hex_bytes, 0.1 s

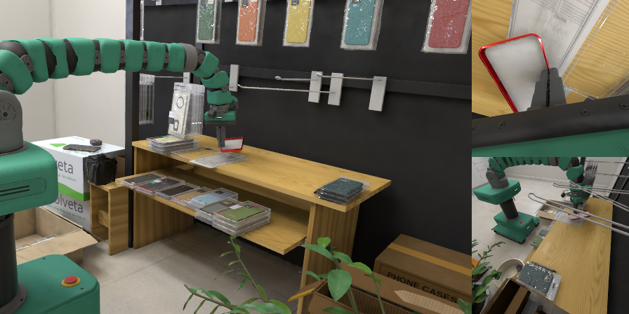R -32 299 1405, 11 99 8, -99 11 6, 2. Camera 854, 2 24 97, 100 -8 0

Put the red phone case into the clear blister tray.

82D8288037CC8128AEFFF
